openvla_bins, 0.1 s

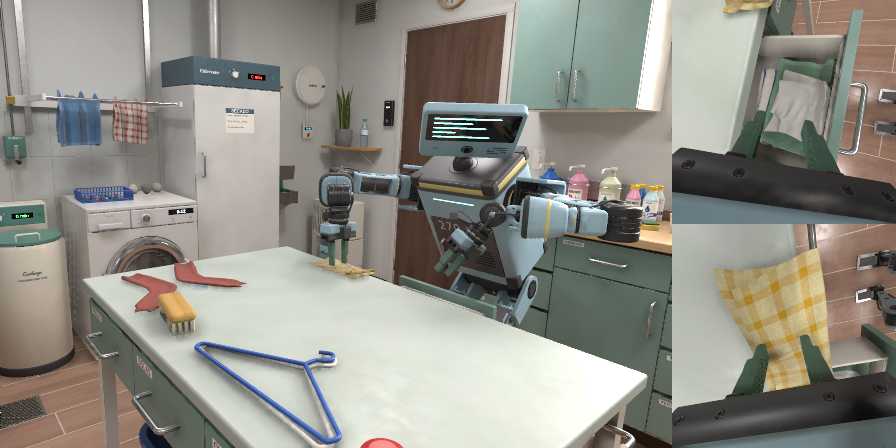R 7 116 1535, 0 99 14, 75 -9 65, 40. L 311 132 1389, -59 76 27, 69 30 66, 45. Base. Camera 1300, 3 -98 -20

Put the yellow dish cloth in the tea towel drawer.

128 121 128 126 129 132 128 120 125 133 122 127 131 134 128 128 128
